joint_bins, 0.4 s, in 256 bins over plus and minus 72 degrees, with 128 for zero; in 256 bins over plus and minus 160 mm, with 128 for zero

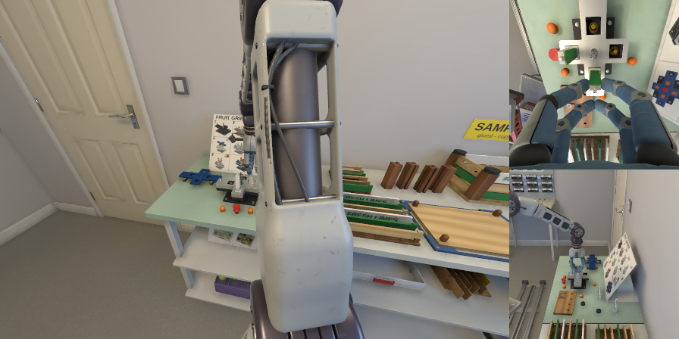R joints 45 20 105 -2 56 21, 668 -364 145, -4 -1 -100, 44 -90 -1, 12, tips 18 -12 146, 18 16 146, -18 6 145, -18 -5 146. Torso joints 315. Base. Head -52 31. Camera 295 119 511, 52 -68 -51, -79 -61 0

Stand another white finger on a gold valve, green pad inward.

128 129 129 128 126 128 0 128 128 128 128 128 128 128 128 128 128 128 128 128 128 128 128 128 128
